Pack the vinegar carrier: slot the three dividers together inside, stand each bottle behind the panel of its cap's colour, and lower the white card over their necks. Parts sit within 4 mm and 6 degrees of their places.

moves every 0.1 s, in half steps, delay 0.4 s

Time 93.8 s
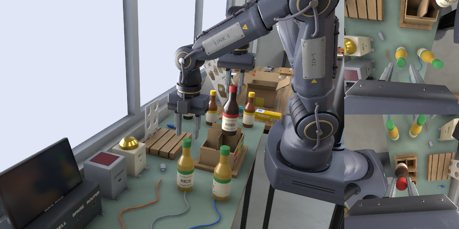C522 R552565471500600500409500541028e602493531 L513590439500600500592500460044e572491406

hold
hold
R502504501
R503514503498498500500
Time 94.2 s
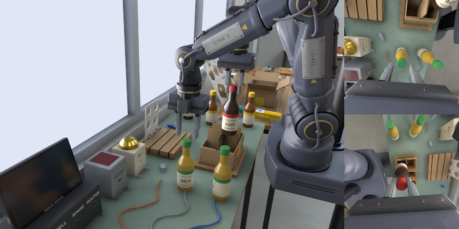C522 R552565472500600500409500541028e602493531 L513590439500600500592500460044e572491406

R505524503
R505532503
R504546501
R502558501
R502562501
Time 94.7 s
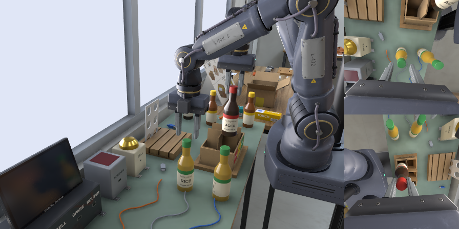C522 R552567472500600499408500540028e602493531 L513590439500600500592500460044e572491406

R502562501
R504566501
R504570501
R502558501
